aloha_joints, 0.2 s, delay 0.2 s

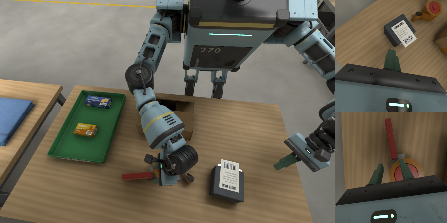R joints 105 19 -95 57 63 -92 -59, 647 -262 852, 7 -46 -89, -99 -17 1, 44. L joints 89 44 -59 93 -98 67 -16, 605 174 945, 32 -51 -80, -84 -54 0, 0. Torso joints 423. Base. Camera 768 -197 1520, -53 -5 -84, -8 100 -1
[1.546, 0.764, -1.035, 1.631, -1.718, 1.165, -0.278, 0.00, 1.840, 0.330, -1.661, 0.992, 1.104, -1.613, -1.035, 0.40, 0.423, 0.000, 0.000, 0.000]

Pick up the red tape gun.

[1.543, 0.763, -1.036, 1.629, -1.719, 1.164, -0.279, 0.00, 1.832, 0.350, -1.696, 1.000, 1.113, -1.574, -1.032, 0.40, 0.424, 0.000, 0.000, 0.000]
